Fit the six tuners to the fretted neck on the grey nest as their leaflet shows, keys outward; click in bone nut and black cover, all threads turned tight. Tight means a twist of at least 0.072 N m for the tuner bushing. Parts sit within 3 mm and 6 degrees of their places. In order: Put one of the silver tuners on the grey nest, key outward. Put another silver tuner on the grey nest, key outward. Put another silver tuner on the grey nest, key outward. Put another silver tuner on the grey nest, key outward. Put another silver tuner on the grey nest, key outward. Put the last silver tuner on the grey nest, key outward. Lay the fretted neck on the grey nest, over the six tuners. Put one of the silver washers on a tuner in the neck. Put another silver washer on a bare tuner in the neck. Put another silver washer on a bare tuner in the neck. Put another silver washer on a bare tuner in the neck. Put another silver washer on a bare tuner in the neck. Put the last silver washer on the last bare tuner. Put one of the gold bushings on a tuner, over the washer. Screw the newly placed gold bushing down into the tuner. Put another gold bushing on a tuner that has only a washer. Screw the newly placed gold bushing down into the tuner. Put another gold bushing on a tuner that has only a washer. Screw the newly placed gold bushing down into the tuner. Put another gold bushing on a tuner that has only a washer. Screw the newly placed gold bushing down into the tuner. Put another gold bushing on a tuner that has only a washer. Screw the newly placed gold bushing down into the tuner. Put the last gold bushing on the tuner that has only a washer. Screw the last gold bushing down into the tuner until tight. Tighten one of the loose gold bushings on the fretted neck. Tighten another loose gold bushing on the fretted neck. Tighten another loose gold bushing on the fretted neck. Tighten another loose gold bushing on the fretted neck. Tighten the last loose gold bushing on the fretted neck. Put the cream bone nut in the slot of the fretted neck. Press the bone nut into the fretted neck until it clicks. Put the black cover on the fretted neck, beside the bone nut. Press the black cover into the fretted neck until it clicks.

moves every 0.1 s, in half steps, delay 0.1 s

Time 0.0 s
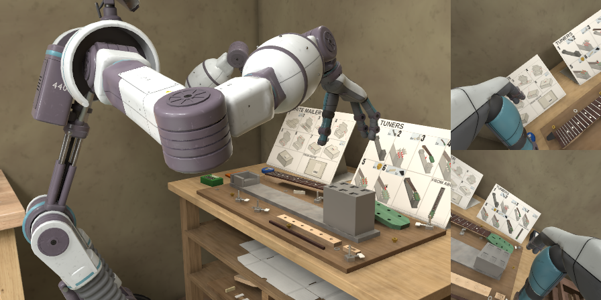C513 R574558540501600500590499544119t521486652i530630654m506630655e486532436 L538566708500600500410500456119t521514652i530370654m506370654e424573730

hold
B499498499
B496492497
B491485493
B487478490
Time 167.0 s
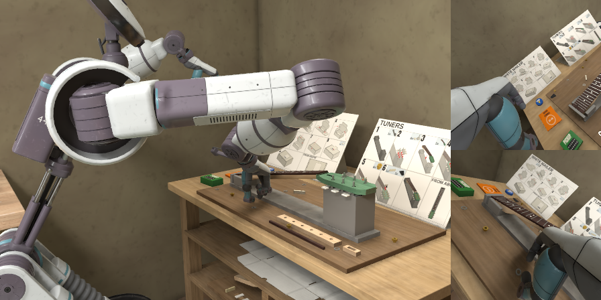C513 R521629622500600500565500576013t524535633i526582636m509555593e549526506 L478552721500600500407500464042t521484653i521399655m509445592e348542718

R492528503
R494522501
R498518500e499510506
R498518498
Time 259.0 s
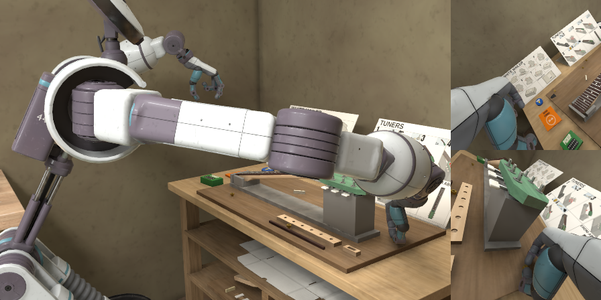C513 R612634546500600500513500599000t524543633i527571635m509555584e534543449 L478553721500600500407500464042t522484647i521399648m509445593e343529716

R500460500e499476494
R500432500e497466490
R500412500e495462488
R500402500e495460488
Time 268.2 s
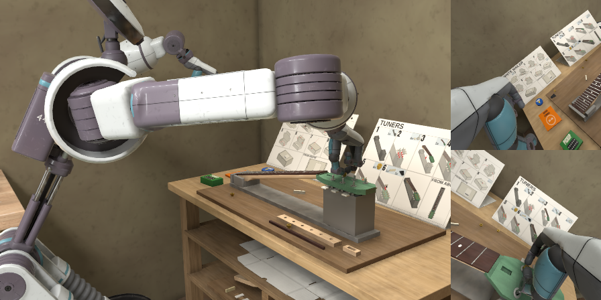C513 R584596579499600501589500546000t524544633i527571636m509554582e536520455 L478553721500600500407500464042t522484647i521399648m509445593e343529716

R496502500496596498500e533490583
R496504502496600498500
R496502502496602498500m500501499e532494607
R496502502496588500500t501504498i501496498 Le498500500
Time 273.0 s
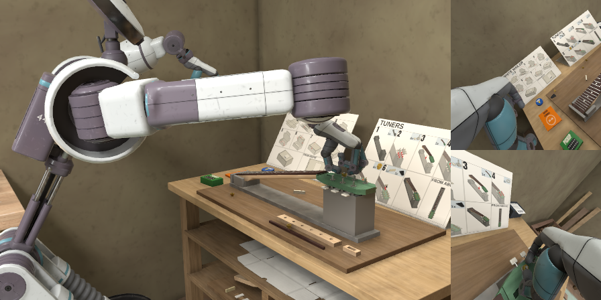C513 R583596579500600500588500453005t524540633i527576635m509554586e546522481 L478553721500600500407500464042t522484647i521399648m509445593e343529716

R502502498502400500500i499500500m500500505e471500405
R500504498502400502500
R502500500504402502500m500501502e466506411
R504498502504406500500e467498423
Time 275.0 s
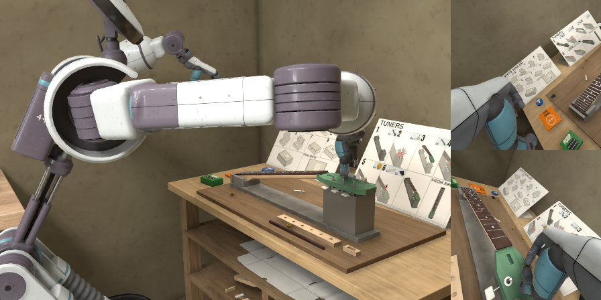C513 R585596580500600500543500590000t524543633i527571635m509555588e535523452 L478552721500600500407500464042t522484647i521399648m509445593e343529716

R498502498500562500500i501495498m500500497e501484506
R498502500498566500500t501505498m500500497
R498502500498570498500t501506498i501494497m500500497
R498502500498580498500e518492540
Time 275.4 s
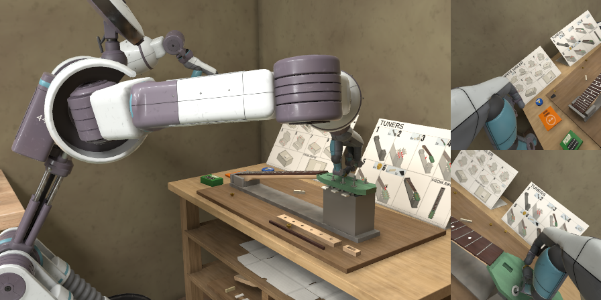C513 R584596580499600500579501561000t524544633i527572636m509555583e535520453 L478552721500600500407500464042t522484647i521399648m509445593e343530716

R496502498498588498500t501507497i501493496m500501497
R496504500496596498500e533490583
R496504502496600498500
R496502502496602498500e534500610
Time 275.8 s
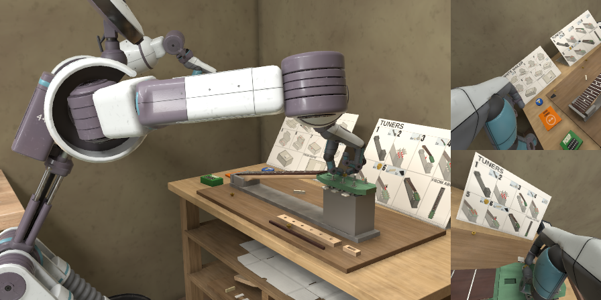C513 R584597580499600502600501499000t524544633i527572636m509556580e540519464 L478552721500600500407500464042t522484647i521399648m509445593e343529716

R496502502496594500500t501505498i501494497m500500499
R496502502494558499500t500501499i500498499m500500499e518502572
R498502502494512501500t500499500i500501500m500500501
R500502500496458502500m500500501
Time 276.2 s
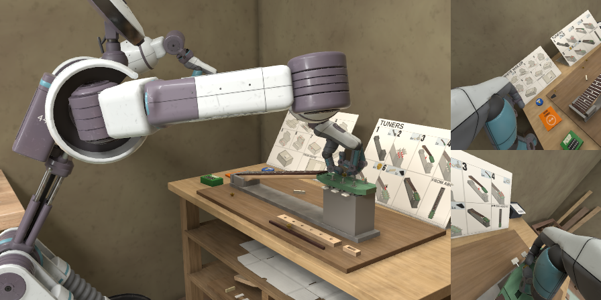C513 R584597580501600501586500448000t524544633i527572636m509556579e545520481 L478552721500600500407500464042t522484647i521399648m509445593e343530716

R502502498498418502500t500498500i500501500e479492422
R500500496500400502500t500498500i500501500
R502500498502398502500t500497500i500502500e467504401
R502502498502402500500t500499500
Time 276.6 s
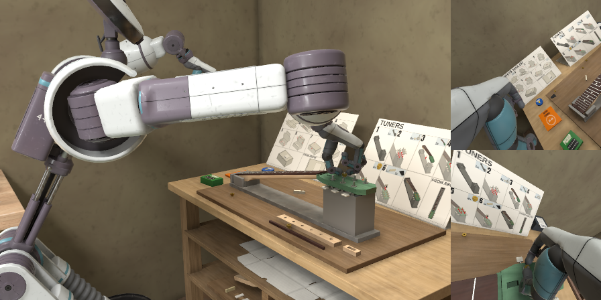C513 R584597580499600499600501504003t524542633i527574636m509556580e542519470 L478552721500600500407500464042t522484647i521399648m509445593e343529716

R504498500504406500500e469498427
R504498500504416502500i500501500m500499504e475486447
R504502498504424502500
R502504498504430502500m500499506
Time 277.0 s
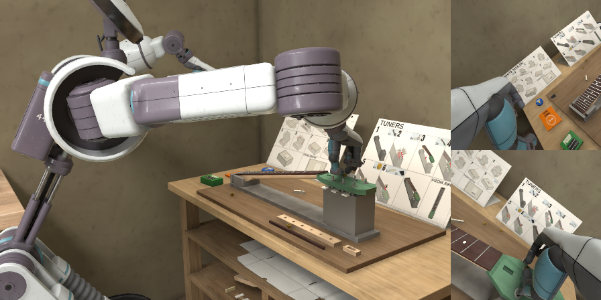C513 R584597580500600498577501563004t524541633i527575636m509555582e536517456 L477552721500600500407500464042t522484647i521399648m509445593e342529716

R504498502504436502500m500499505e495506488
R504498502504438502500m500500506
R502498504504438502500i500497499m500500506
R502496502502438502500i500495499
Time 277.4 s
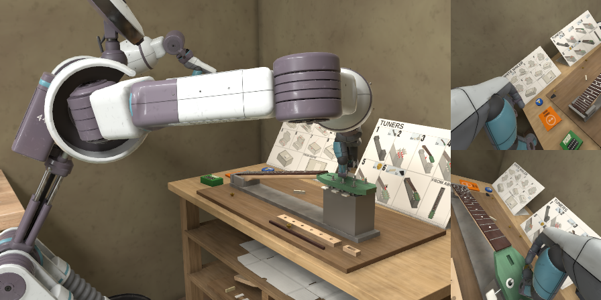C513 R585597580500600499540501592004t524541633i527576636m509554590e535519453 L478552721500600500407500464042t522484647i521399648m509445593e343529716

R502500502502438502500i500495500
R502500504502454502500i500496500
Ri500495500
R498500500500512500500i500499500
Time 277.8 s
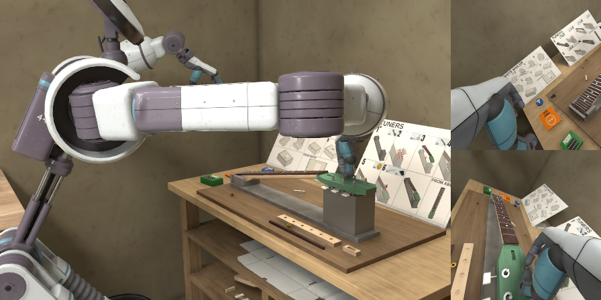C513 R585597581500600500504500600001t524541633i527570635m509554593e537526455 L478552721500600500407500464042t522484647i521399648m509445593e343529716

R498500498500540500500t501504499i501498499m500500499
R498500496500556500500i501498498m500500496
R500500496500560500500t501505499i500497498
R498500498500562500500i500495498m500500496e493462493
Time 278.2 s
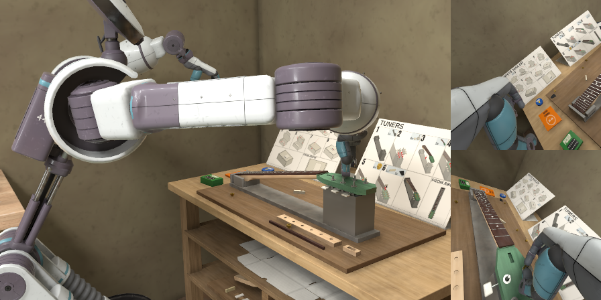C513 R585597580500600500533501594000t524542633i528570636m509554590e536523453 L478552721500600500407500464042t522484647i521399648m509445593e343529716

R496502498500562498500t501505498m500500496
R496502498500564498500i501494497m500500496
R496502498498566498500t501505498m500500496
R496502500498572498500t501506498i501493496m500500496e515492530
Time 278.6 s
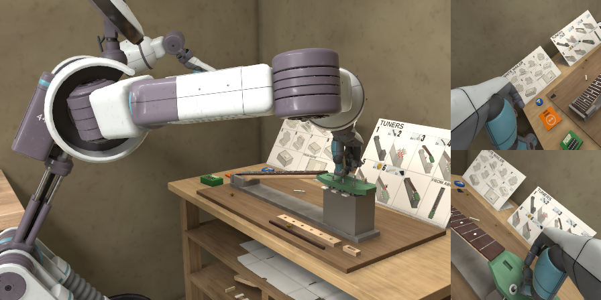C513 R585597580499600500572500569000t524542633i527570636m509554585e535518453 L478553721500600500407500464042t522484647i521399648m509445593e343529716

R496502500498580498500
R496502500498590498500i502492496m500501497e526492563
R494504501498596498500
R494502501496600498500e533490597
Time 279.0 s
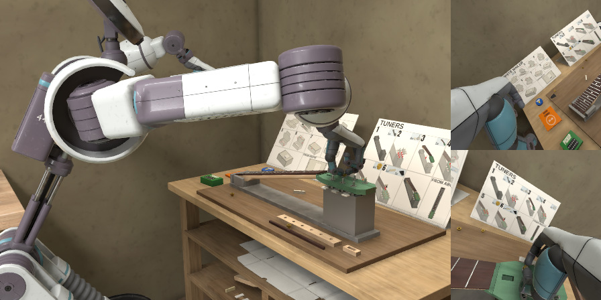C513 R584597579499600501599501516000t524543633i527570636m509555581e538517461 L478552721500600500407500464042t522484647i521399648m509445593e343529716

R494502501496602498500
R494502503496592498500t500504498i500495497m500500499e527502601
R496502504496556500500t500501499i500499499m500500499
Rt500499500i500501500m500500501
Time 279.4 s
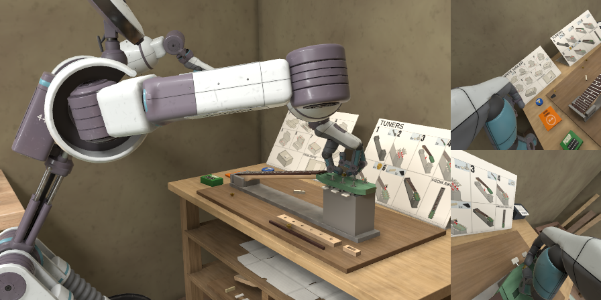C513 R584597579500600502587501450000t524543633i527570636m509555580e544517480 L478553721500600500407500464042t522484647i521399648m509445593e343529716

R498502500496504500500m500500501
Rt500498500i500501500
Rt500498500i500501500
Rt500497500i500503500
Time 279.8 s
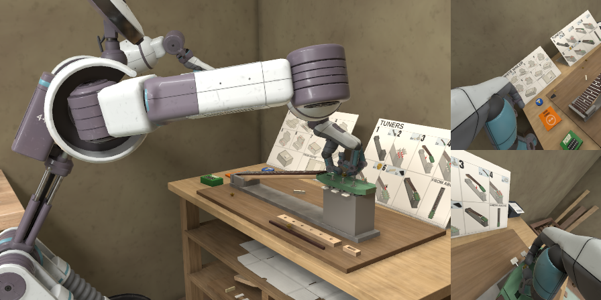C513 R583597579500600500585500447002t524541633i527572636m509555580e545517483 L478552721500600500407500464042t522484647i521399648m509445593e343529716

Rt500498500i500503500
Rt500500501
R502500500500470502500t500501500i499502499m500499503
R504500500500428502500m500499507e482494428
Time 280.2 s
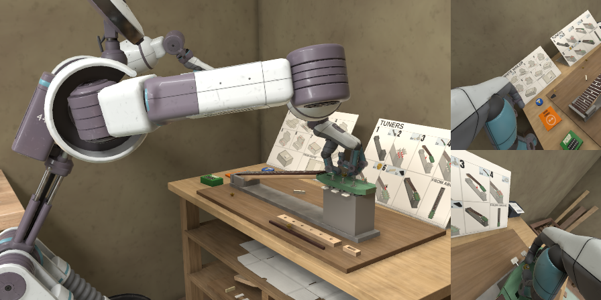C513 R583597580500600500586500449005t524540633i527575636m509555580e545517484 L478552721500600500407500464042t522484647i521399648m509445593e343529716

R504500496500404500500i499500500m500500507
R502498496502398500500m500500507e467500395
R502500498504400502500m499500505
R502498500504404502500m499500504e468506415
